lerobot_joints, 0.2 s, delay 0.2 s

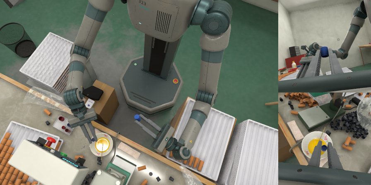R joints 29 19 -29 101 -139 71 -11, 692 -69 101, 49 51 -71, 72 -69 0, 18. L joints 18 20 -8 85 -51 91 97, 523 116 245, -17 -94 30, -99 15 -8, 23. Torso joints 746. Base. Camera 699 189 1136, -31 -14 -94, -42 91 1
{"right_j1.pos": 28.6, "right_j2.pos": 19.1, "right_j3.pos": -28.7, "right_j4.pos": 101.0, "right_j5.pos": -138.9, "right_j6.pos": 71.3, "right_j7.pos": -11.1, "right_grip.pos": 14, "left_j1.pos": 18.1, "left_j2.pos": 19.8, "left_j3.pos": -7.9, "left_j4.pos": 85.5, "left_j5.pos": -50.6, "left_j6.pos": 90.5, "left_j7.pos": 96.9, "left_grip.pos": 18, "t1.pos": 745.7, "forward.pos": 0.0, "left.pos": 0.0, "turn_left.pos": 0.0}

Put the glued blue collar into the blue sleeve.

{"right_j1.pos": 30.2, "right_j2.pos": 29.4, "right_j3.pos": -25.8, "right_j4.pos": 103.2, "right_j5.pos": -131.4, "right_j6.pos": 82.7, "right_j7.pos": -11.2, "right_grip.pos": 0, "left_j1.pos": 18.1, "left_j2.pos": 19.8, "left_j3.pos": -7.9, "left_j4.pos": 85.4, "left_j5.pos": -50.6, "left_j6.pos": 90.6, "left_j7.pos": 96.9, "left_grip.pos": 14, "t1.pos": 746.4, "forward.pos": 0.0, "left.pos": 0.0, "turn_left.pos": 0.0}
